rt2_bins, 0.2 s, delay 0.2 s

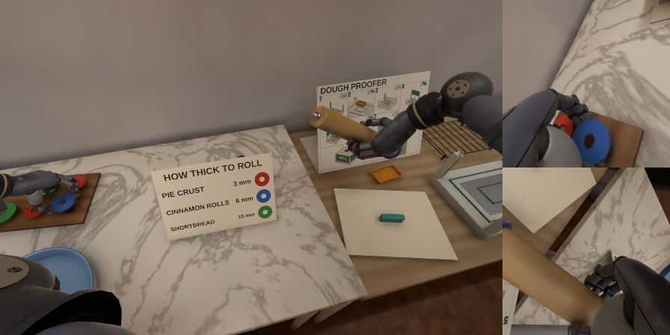R 657 -96 229, 56 66 -49, -69 6 -72, 41, tips 16 18 124, 21 74 125, 4 74 125, -12 74 121, -27 72 109. L 312 659 57, 1 -2 -100, -97 25 -1, 56, tips 15 -11 125, 24 -81 126, 6 -83 125, -10 -41 59, -22 -40 53. Base. Camera 124 25 660, 61 20 -77, 31 -95 0

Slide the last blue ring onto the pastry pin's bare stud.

0 128 128 128 128 128 128 184 128 128 128 128 128 128 128 128 128 128 128 128 128 128 128 139 96 154 115 122 130 147 129 127 128 127 129 127 128 128 128 128 127 127 128 128 128 128 128 128
